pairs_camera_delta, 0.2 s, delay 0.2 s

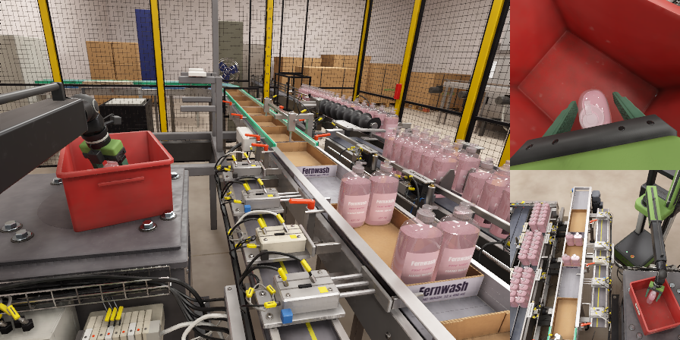R -439 27 960, 5 74 67, 98 10 -18, 78. Camera 425, 3 -93 -36

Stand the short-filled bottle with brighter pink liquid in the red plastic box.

position x=+0 y=-1 z=-1 grip=+7
